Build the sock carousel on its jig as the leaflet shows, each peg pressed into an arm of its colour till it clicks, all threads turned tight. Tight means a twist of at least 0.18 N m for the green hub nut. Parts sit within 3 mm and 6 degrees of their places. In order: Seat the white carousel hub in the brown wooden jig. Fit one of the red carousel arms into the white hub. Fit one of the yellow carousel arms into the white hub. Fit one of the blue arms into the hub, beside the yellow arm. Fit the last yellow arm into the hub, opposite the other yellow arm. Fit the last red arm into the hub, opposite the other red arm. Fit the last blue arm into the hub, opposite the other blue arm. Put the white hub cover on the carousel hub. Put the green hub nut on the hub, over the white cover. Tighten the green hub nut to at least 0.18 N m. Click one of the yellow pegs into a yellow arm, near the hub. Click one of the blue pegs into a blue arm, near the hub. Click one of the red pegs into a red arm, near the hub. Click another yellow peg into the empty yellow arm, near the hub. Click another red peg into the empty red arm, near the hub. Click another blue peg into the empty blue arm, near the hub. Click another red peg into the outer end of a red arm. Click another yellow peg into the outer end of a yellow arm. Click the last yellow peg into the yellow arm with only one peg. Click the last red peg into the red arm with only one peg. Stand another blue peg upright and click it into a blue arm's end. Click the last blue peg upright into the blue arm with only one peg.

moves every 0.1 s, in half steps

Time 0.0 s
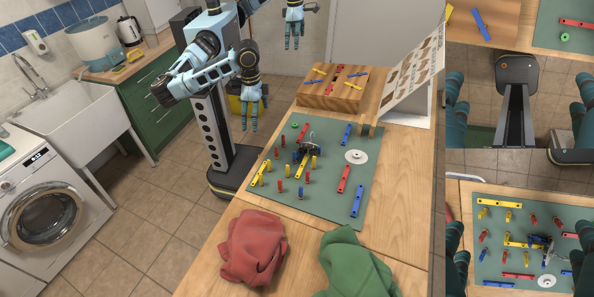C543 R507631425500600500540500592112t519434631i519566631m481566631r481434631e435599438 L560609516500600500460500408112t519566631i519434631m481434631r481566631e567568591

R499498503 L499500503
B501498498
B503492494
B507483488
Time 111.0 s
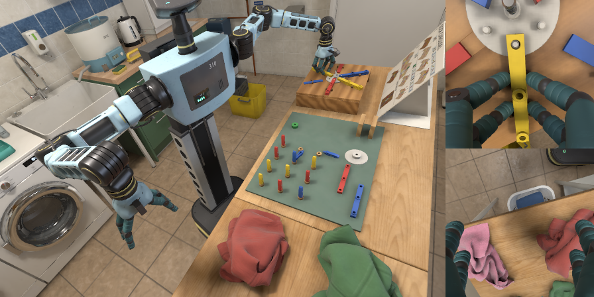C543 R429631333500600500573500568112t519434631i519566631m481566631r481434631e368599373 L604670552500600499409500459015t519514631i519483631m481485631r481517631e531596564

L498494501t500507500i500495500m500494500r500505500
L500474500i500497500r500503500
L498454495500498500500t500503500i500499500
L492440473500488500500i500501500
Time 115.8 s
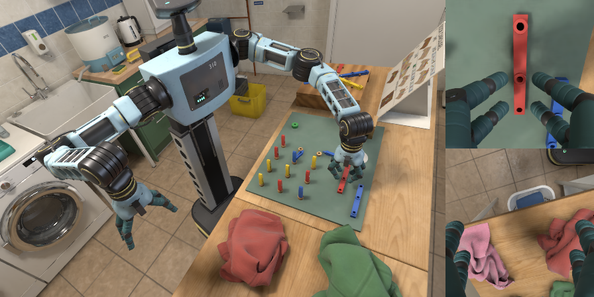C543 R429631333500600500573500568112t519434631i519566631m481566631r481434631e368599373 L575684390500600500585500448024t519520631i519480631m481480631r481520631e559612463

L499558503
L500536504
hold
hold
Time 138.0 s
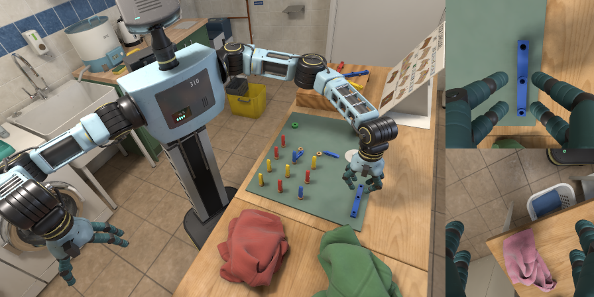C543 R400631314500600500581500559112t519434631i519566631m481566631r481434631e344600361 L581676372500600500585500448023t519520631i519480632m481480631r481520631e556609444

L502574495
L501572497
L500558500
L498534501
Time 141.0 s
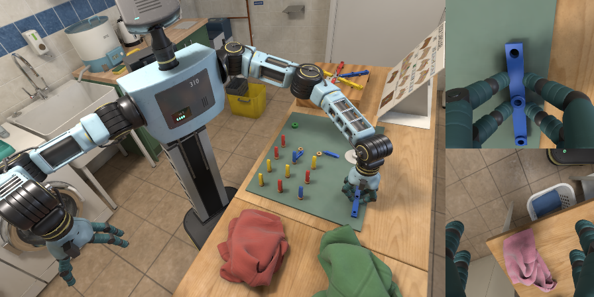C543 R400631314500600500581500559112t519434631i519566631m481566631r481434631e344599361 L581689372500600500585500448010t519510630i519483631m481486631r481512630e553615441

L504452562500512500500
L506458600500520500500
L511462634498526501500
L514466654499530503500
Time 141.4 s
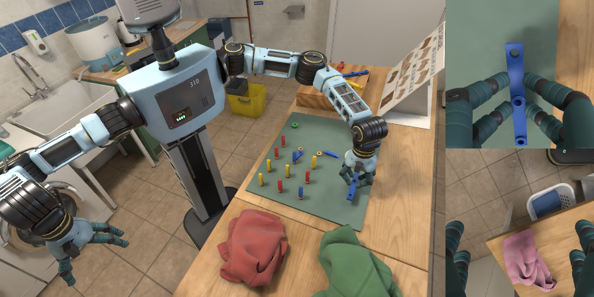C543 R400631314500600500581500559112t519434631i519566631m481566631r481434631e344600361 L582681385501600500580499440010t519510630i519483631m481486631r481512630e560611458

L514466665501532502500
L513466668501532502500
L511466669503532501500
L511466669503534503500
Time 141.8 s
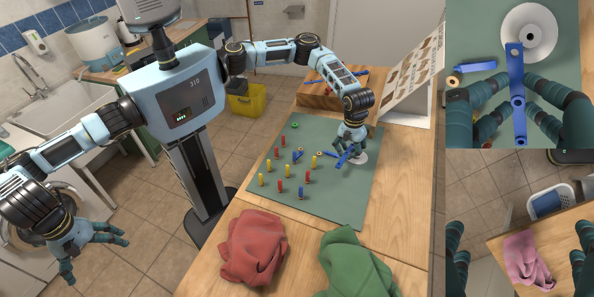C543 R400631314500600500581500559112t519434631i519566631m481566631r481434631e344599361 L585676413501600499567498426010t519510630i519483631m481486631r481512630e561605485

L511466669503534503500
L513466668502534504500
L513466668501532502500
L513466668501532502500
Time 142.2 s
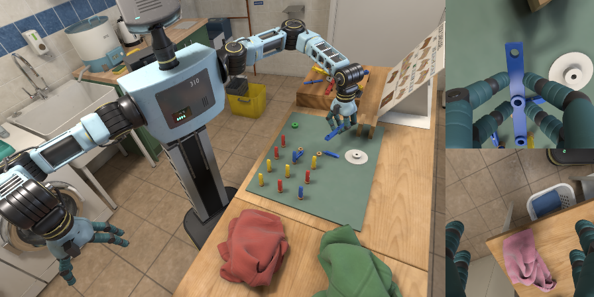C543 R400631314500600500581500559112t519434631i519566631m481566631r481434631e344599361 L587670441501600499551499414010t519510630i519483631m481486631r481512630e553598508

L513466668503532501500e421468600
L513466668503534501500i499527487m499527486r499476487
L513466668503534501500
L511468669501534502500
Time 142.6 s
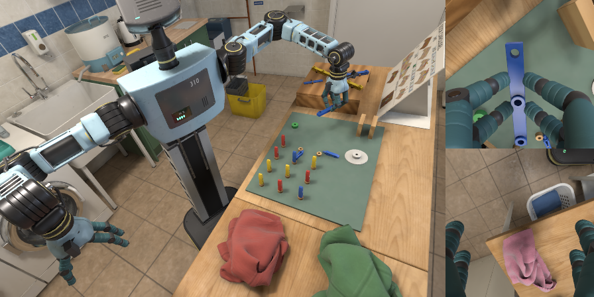C543 R400631314500600500581500559112t519434631i519566631m481566631r481434631e344599361 L590664469500600499534499406010t519510630i519484631m481486631r481512630e539593524

L511468669501532502500e419482555
L511474669500532500500e424490546
L511484669502532499500
L511494669502534499500
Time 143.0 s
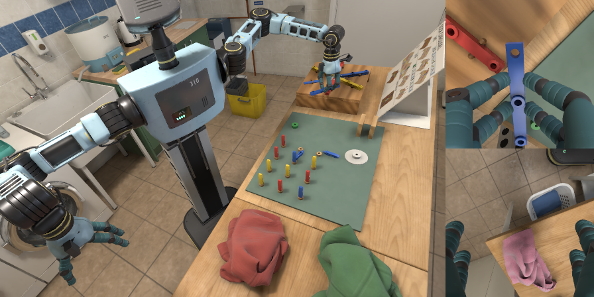C543 R400631314500600500581500559112t519434631i519566631m481566631r481434631e344599361 L592660498500600499515499401010t519510630i519484631m481486631r481512630e525590533

L513498668502534499500
L513504659502532499500e475506512
L511510640502528499500e485510507
L507522607503520501500i499526488m499526486r499476488e501516502
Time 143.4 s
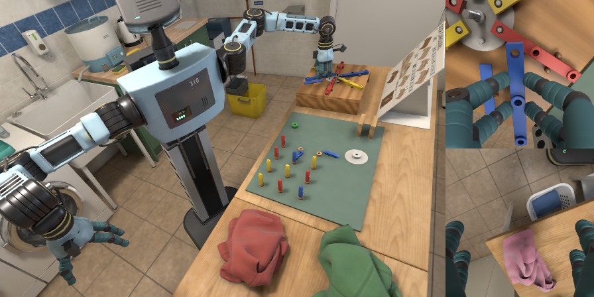C543 R400631314500600500581500559112t519434631i519566631m481566631r481434631e344599361 L594660525500600499496499400010t519510630i519484631m481486631r481512630e520591536

L504534566502512499500
L502536532502506499500
L501524511
L499510503
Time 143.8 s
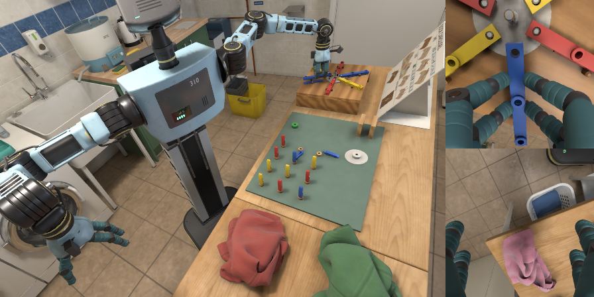C543 R400631314500600500581500559112t519434631i519566631m481566631r481434631e344599361 L595666534500600499490499400010t519510630i519484631m481486631r481512630e521593535

hold
L498500501502500499500t501487494i499525488m499526486r499477488
hold
L500500500
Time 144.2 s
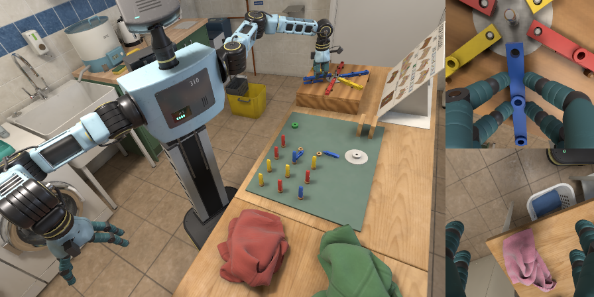C543 R400631314500600500581500559112t519434631i519566631m481566631r481434631e344599361 L595666534500600500490500400010t519510630i519484631m481486631r481512630e521593535

L503504501502500499500
L503508501502498499500
L501512502
L501516502502498499500
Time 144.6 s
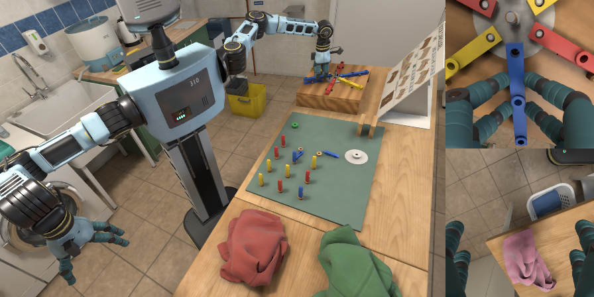C543 R400631314500600500581500559112t519434631i519566631m481566631r481434631e344599361 L595667534500600501491501400010t519510630i519484631m481486631r481512630e521593535

L500518500
L500516500
L498512501
hold
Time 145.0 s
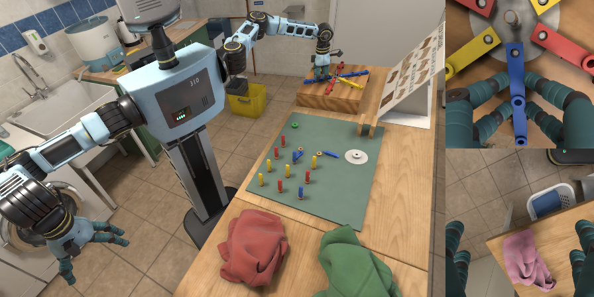C543 R400631314500600500581500559112t519434631i519566631m481566631r481434631e344599361 L595670534500600501491501400010t519510630i519484631m481486631r481512630e522594535

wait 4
L499500498
hold
hold
hold
L500498500t500490496i499519492m499520491r499482492
Lt500497499i500507498m500507498r500494498
L500498500500500500500t500501500i500499500m500499500r500501500
L497498499t500503500i500497500m500497500r500503500
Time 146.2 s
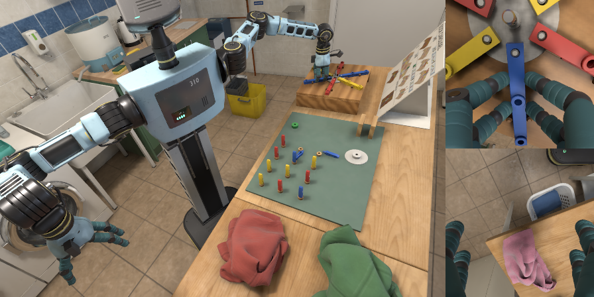C543 R400631314500600500581500559112t519434631i519566631m481566631r481434631e344599361 L595670534500600501491501400013t519512631i519482631m481484631r481514631e522594535

Lt500504500i500495500m500495500r500505500
L498494501i500499500m500499500r500501500
L499478498t500509500i500493500m500493500r500507500
L499460489500504500500t500513500i500492500m500491500r500511500
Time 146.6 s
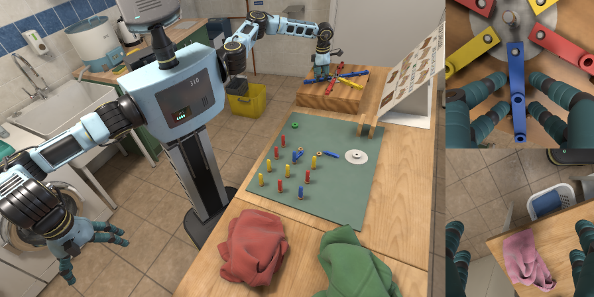C543 R400631314500600500581500559112t519434631i519566631m481566631r481434631e344599361 L595669533500600501491502400026t519519631i519477631m481479631r481519631e522593535

L499450465500510500500i500493500m500491500
L498450437500520500500r500507500e500490500
L498464400498530501500e509496496
L498480371498538501500e522498490
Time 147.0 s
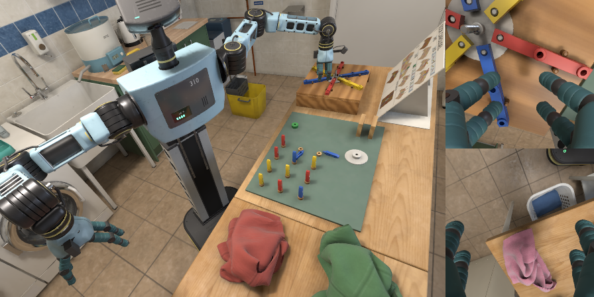C543 R400631314500600500581500559112t519434631i519566631m481566631r481434631e344599361 L595661524501600501481502402039t519527631i519472631m481472631r481527631e521591535

L499496353499544503500e536504483
L500504346499546503500e548504476
L499508344498546501500e558510469
L500512346498546501500e564510462
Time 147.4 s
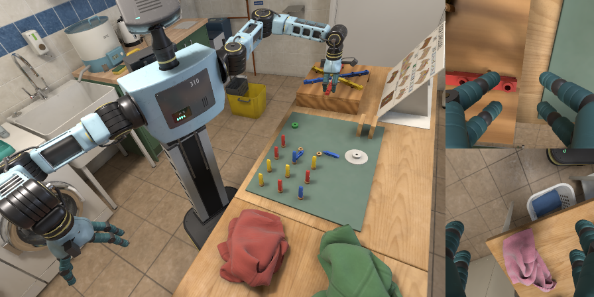C543 R400631314500600500581500559112t519434631i519566631m481566631r481434631e344599361 L595661499500600502456502410039t519528631i519472631m481472631r481528631e528591531

L498514347498546501500e568516456
L498514347498548501500e573520447
L498514347498548501500
L498514347497546499500
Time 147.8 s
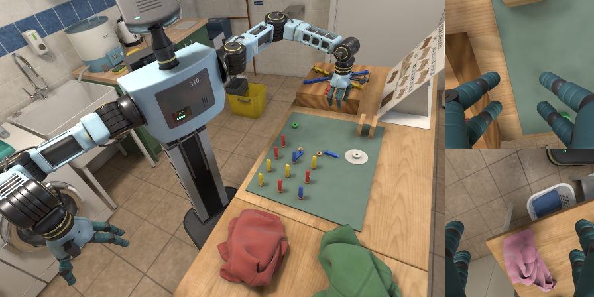C543 R400631314500600500581500559112t519434631i519566631m481566631r481434631e344599361 L595664469500600502430501428039t519528631i519472631m481472631r481528631e541595523

L498516347497546499500
L498516347497546499500
L498516347498546501500
L499516349497546499500
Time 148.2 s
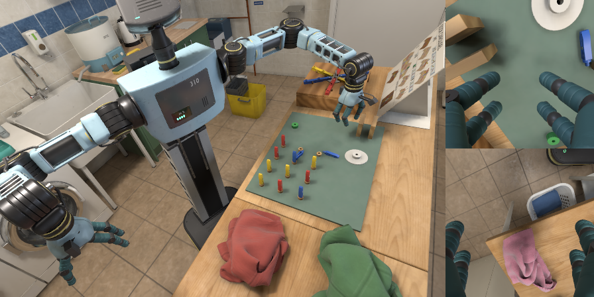C543 R400631314500600500581500559112t519434631i519566631m481566631r481434631e344599361 L596667442499600501414500450039t519528631i519472631m481472631r481528631e553599507

L498518360497542499500
L497520378497538499500
L498526413497526499500
L498530448497516499500
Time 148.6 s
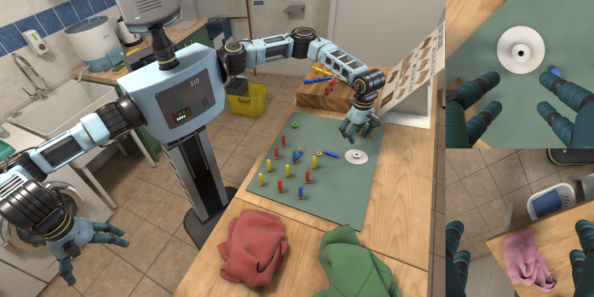C543 R400631314500600500581500559112t519434631i519566631m481566631r481434631e344599361 L595671422499600501405500468040t519528631i519472631m481472631r481528631e560603490

L499524478497508499500
hold
hold
hold
hold
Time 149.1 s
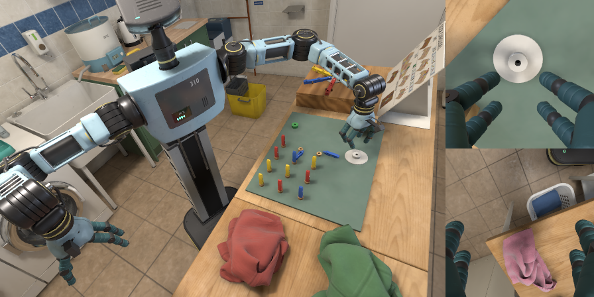C543 R400631314500600500581500559112t519434631i519566631m481566631r481434631e344599361 L595674421500600500404500471040t519528631i519472631m481472631r481528631e561604488

hold
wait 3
L502514504
L502532505
L501558506
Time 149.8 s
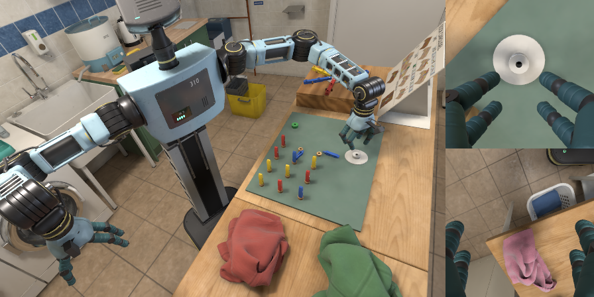C543 R400631314500600500581500559112t519434631i519566631m481566631r481434631e344599361 L595676421500600500404500471040t519528631i519472631m481472631r481528631e561605487

L501572506
L500568504
L500554504
L499532503
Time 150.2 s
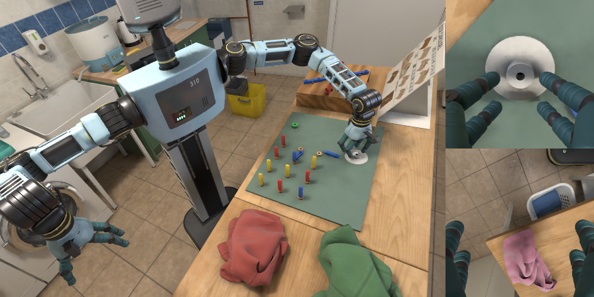C543 R400631314500600500581500559112t519434631i519566631m481566631r481434631e344599361 L596688421499600500404499471040t519528631i519472631m481472631r481528631e561608485

hold
hold
hold
hold
Lt499495500i500506500m500506500r500494500
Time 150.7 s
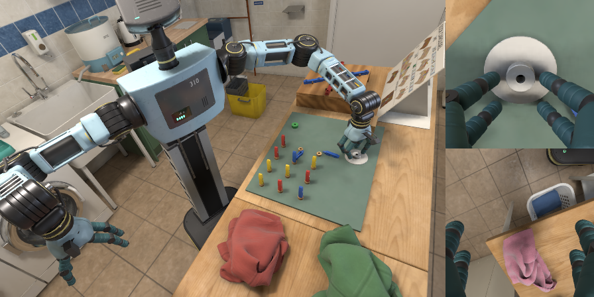C543 R400631314500600500581500559112t519434631i519566631m481566631r481434631e344599361 L596689421500600500404500471039t519527631i519472631m481472631r481528631e561609485

Lt499497500i500505499m500505499r500496499
Lt500488497i500520494m500520494r500481494
Lt500477491i500536484m500534484r500466484
Lt500471486i500542475m500541475r500459475
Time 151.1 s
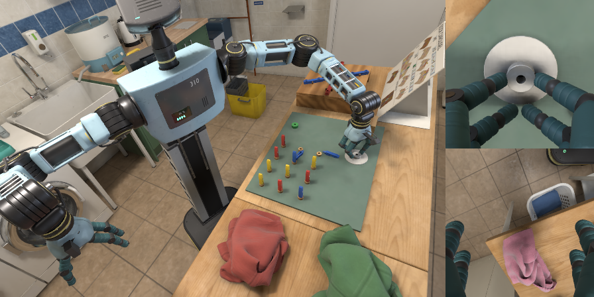C543 R400631314500600500581500559112t519434631i519566631m481566631r481434631e344599361 L596689421500600500404500471023t519520629i519481629m481495624r481506624e561609485

Li500539476m500528482r500472482
Lt500471486i500540475m500524484r500476484
hold
Lr500476484
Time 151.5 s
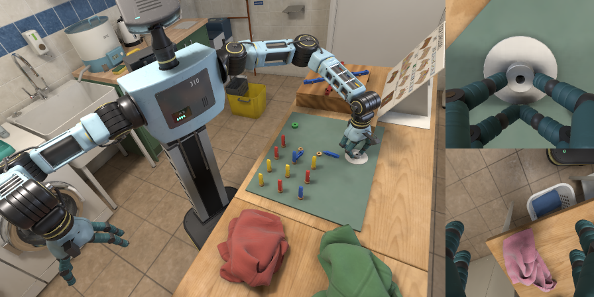C543 R400631314500600500581500559112t519434631i519566631m481566631r481434631e344599361 L596689421500600500404500471022t518519629i519481629m481495625r481505624e561609485

Lt500473487r500476484
Lt500474488i500540476m500523484r500477485
Li500539477m500523485r500478485
Lt500475489i500538478m500522486r500478486
L499488503i500537478m500521486r500479486
L500466504t500476490i500537479m500521487r500480487
L501436522500494500500m500520487
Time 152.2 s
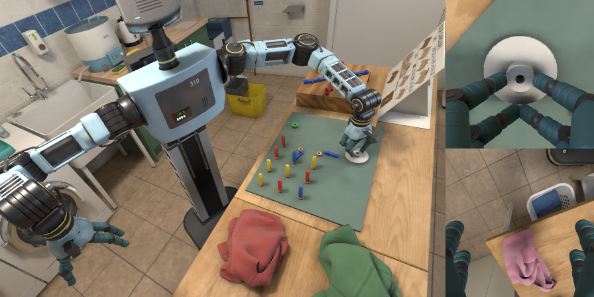C543 R400631314500600500581500559112t519434631i519566631m481566631r481434631e344599361 L596686422500600500404500471022t518519629i519481630m481495625r481505625e561608486

L504408551500484500500t500477490i500536480r500481488
L507394578500474500500i500535480m500519488
L509394597500470500500i500535481r500482489
L510412614501464502500t500478491m500518489
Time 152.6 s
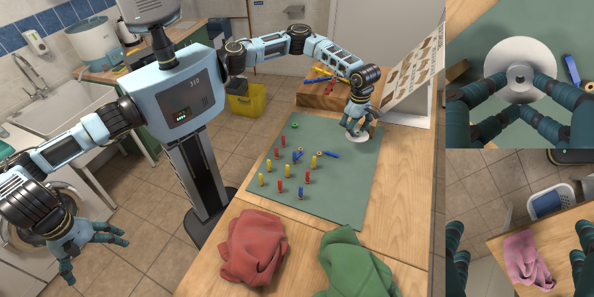C543 R400631314500600500581500559112t519434631i519566631m481566631r481434631e344599361 L597669434501600499410500457022t518519629i519481630m481495625r481505625e558602497

L512438633501458502500i500534482
L516460649501452502500r500483490
Re502496499 L516472660501448502500e441480587
L516474664503448501500
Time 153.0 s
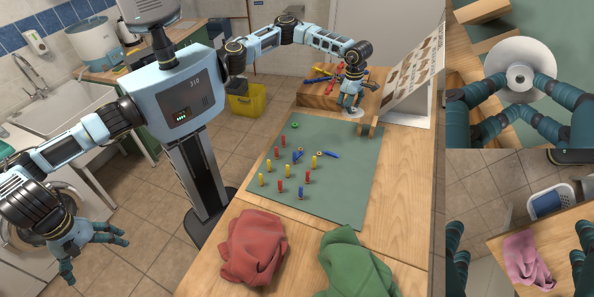C543 R400631314500600500581500559112t519434631i519566631m481566631r481434631e344599361 L600661459500600499425500434022t518519629i519481630m481495626r481505625e549596513

L515476667501448502500
L515476667501448502500t500479492i500533482m500517490
L517476666501446502500
L516476664503446501500
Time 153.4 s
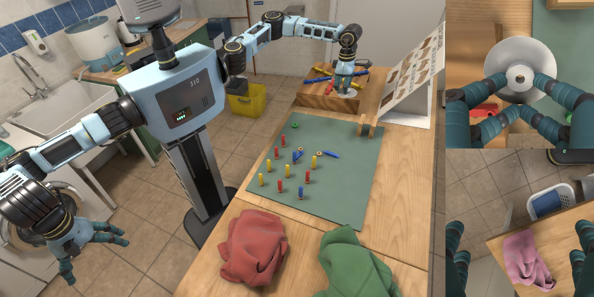C543 R400631314500600500581500559112t519434631i519566631m481566631r481434631e344599361 L603658484500600499446499416022t518519630i519481630m481495626r481505625e538594525

L516476664503448501500e460496532
Re501502502 L513478659502450499500t500480492i500532484m500516491r500485491
L512480646502454499500i500531484m500515491e477500517
L510492618502462499500r500485492
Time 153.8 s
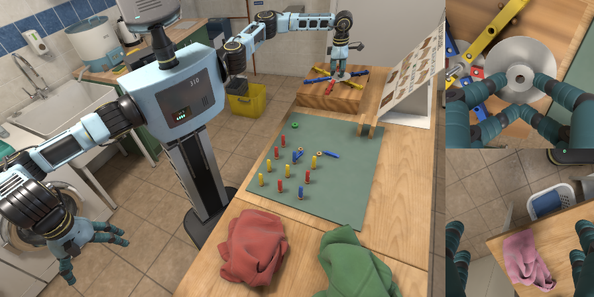C543 R400631314500600500581500559112t519434631i519566631m481566631r481434631e344599361 L606654514500600499476499403022t518519630i519481630m481495626r481505625e532594530

L508508580502474499500t500481492r500486492
L504518547502486499500
hold
L499506507502498499500
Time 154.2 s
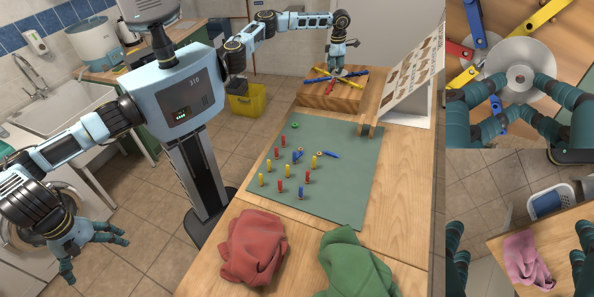C543 R400631314500600500581500559112t519434631i519566631m481566631r481434631e344598361 L607656522500600499485499401022t518520630i519481630m481495626r481505626e531593530

hold
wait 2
L500498500
hold
L501498506
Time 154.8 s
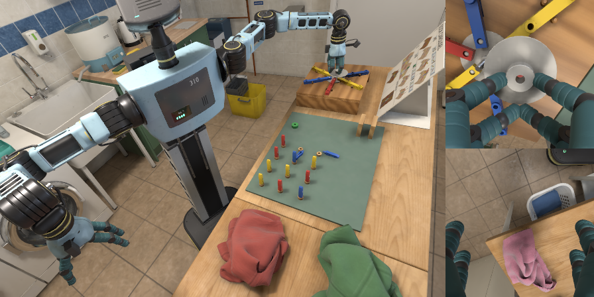C543 R400631314500600500581500559112t519434631i519566631m481566631r481434631e344598361 L607656522500600500485500401022t518520630i519481630m481495626r481505626e531593530

L500500513
L502502523
L503502530
L505502535
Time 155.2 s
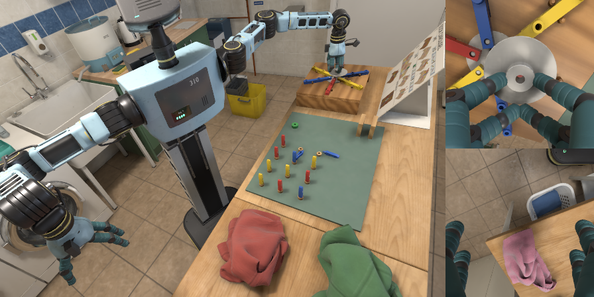C543 R400631314500600500581500559112t519434631i519566631m481566631r481434631e344598361 L607657525500600500485500401022t518520630i519481630m481495626r481505626e532593530

L504502538
L504502538
L503502536499500498500
L503502530
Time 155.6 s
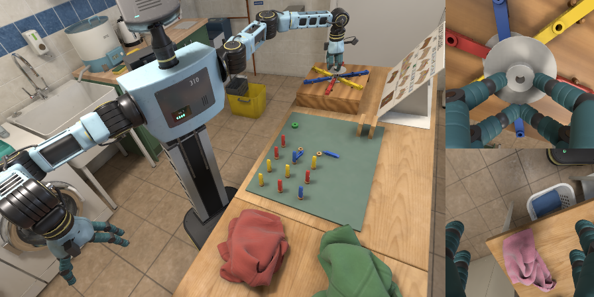C543 R400631314500600500581500559112t519434631i519566631m481566631r481434631e344598361 L609657531500600499485499401022t518520630i519481630m481495626r481505626e533593529

L502502523
L500504515500500500500
L500506509
L500510504
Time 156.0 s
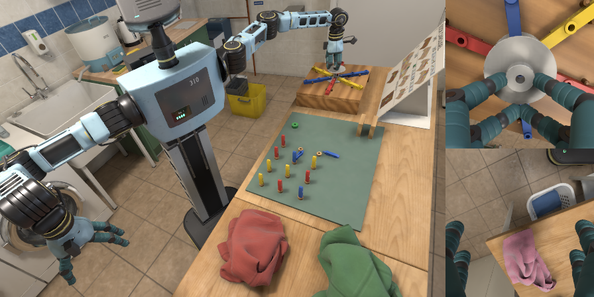C543 R400631314500600500581500559112t519434631i519566631m481566631r481434631e344598361 L609658535500600499485499401022t518520630i519481630m481495626r481505626e533594529

L498514501
L500520500
L499528498
L498532501
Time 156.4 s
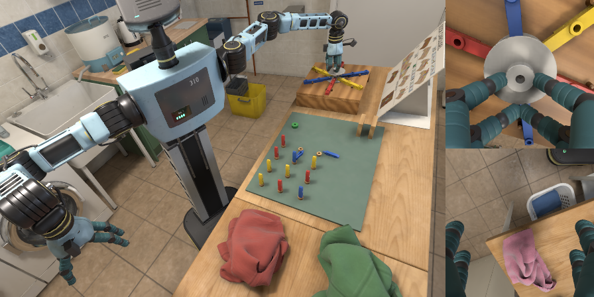C543 R400631314500600500581500559112t519434631i519566631m481566631r481434631e344598361 L609662535500600499485499401022t518520630i519481630m481495626r481505626e534595528

L498534501
L498526501
L498518501
hold
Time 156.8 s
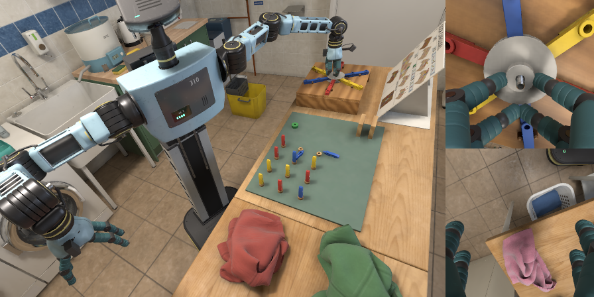C543 R400631314500600500581500559112t519434631i519566631m481566631r481434631e344598361 L609667535500600499485499401022t518520630i519481630m481495626r481505626e535595528

hold
hold
hold
Lt500490497i500517494m500508496r500493496
L498498501t500499500i500499500m500501500r500500499
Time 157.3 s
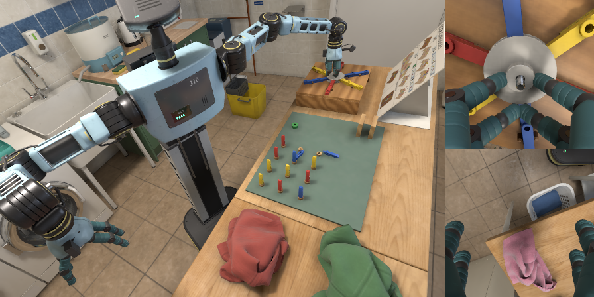C543 R400631314500600500581500559112t519434631i519566631m481566631r481434631e344598361 L609667535500600499485499401023t518520630i519481630m481495626r481506626e535595528

Lt500502500i500498500m500498500r500502500
Lt500504500i500496500m500496500r500503500
Lt500508500i500493500m500487502r500512502
L500496500t500503500i500497500m500490503r500510503e500506500
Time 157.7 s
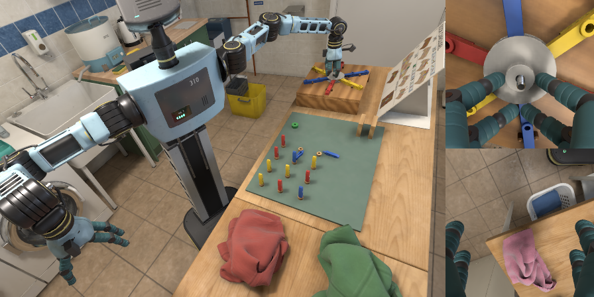C543 R400631314500600500581500559112t519434631i519566631m481566631r481434631e344598361 L609667535500600499485499401032t518525630i519476630m481490627r481511626e535595528

L497476499t500504501i500494501m500485504r500515504e495504504
L493456494500496500500i500497501m500488503r500512503
L477438478500486500500m500490502r500510502
L459436459500472500500m500494501
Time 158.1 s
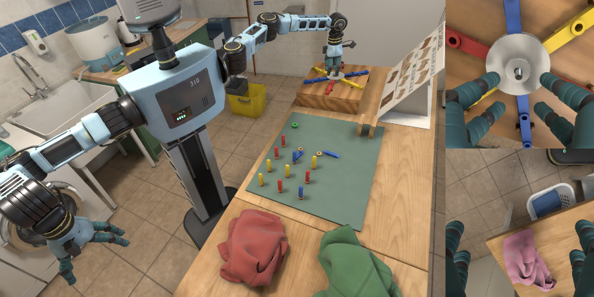C543 R400631314500600500581500559112t519434631i519566631m481566631r481434631e344599361 L608661533500600499488499401040t518528631i519472631m481475631r481525630e532595529

L435458431500454500500i500499500
L414484409499440503500m500498500e432480533
L400510392499430503500e430482530
L393520386499424503500r500501500e438488524
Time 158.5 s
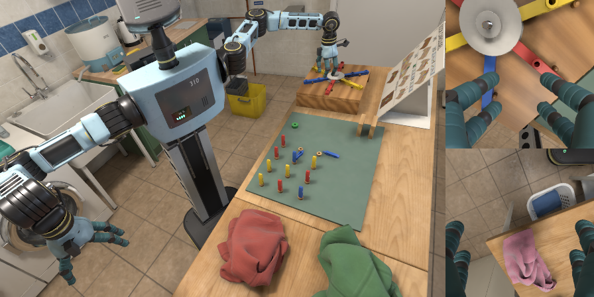C543 R400631314500600500581500559112t519434631i519566631m481566631r481434631e344599361 L596657520501600500519500402041t518529631i519471631m481472631r481528631e521591535

L390528381499420503500e447486518
L390530379496420502500e457490513
L390532379496420502500e472486506
L389534382496422502500e484490503
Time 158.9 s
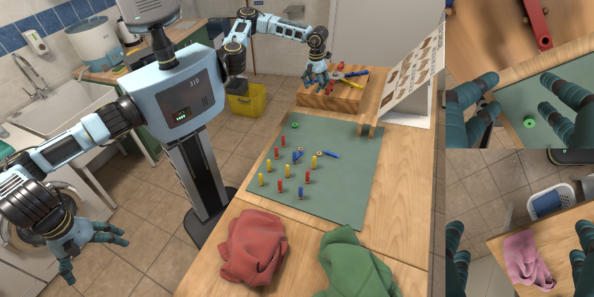C543 R400631314500600500581500559112t519434631i519566631m481566631r481434631e344599361 L578661500502600501561500421041t518529631i519471631m481471631r481529631e513588538

L389536382497422503500e500494500
L389536383497422503500e519502493
L396536389497426503500e532506492
L408536401497434503500e543508489
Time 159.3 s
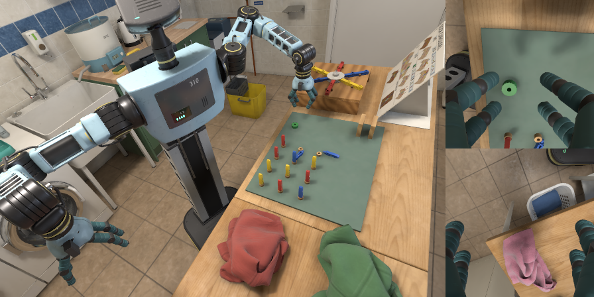C543 R400631314500600500581500559112t519434631i519566631m481566631r481434631e344599361 L559667480501600501590499456041t518529631i519471631m481471631r481529631e515588537

L432538428496452502500e543512484
L458538456496470502500
L477530480
hold
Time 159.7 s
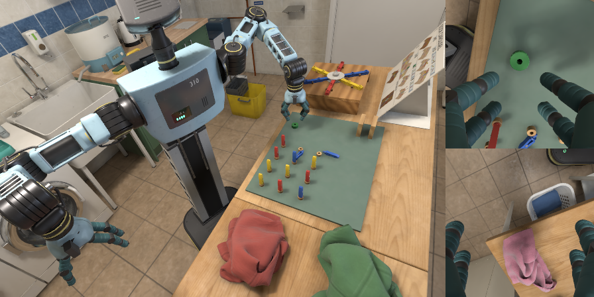C543 R400631314500600500581500559112t519434631i519566631m481566631r481434631e344599361 L550674470501600500597499477041t518529631i519471631m481471631r481529631e521589535

hold
hold
hold
L501516502
